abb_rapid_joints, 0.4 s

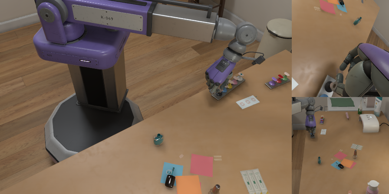R joints -88 89 189 157 106 -55, 139 632 51, -12 10 -99, 76 -63 -15, 0, tips 18 35 104, 19 58 104, 7 35 85, -8 31 77, -18 32 69. Torso joints 520. Camera 859 510 766, -65 -14 -74, -22 97 1
MoveAbsJ [-88.4,88.9,189.4,157.2,105.9,-54.9], vmax, fine, tool0;
g_MoveTo 0.0;
Set_thumb [17.6,35.2,103.9];
Set_index [18.9,58.0,103.8];
Set_middle [6.7,35.4,84.6];
Set_ring [-8.2,31.3,76.8];
Set_little [-17.8,31.8,69.1];
Set_torso [520.3];

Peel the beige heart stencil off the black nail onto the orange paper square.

MoveAbsJ [-81.6,90.3,180.9,152.5,103.8,-64.7], vmax, fine, tool0;
Set_thumb [17.4,35.9,103.2];
Set_index [18.8,57.0,102.8];
Set_middle [6.6,35.3,84.8];
Set_ring [-8.3,31.2,76.6];
Set_little [-17.2,31.9,69.2];
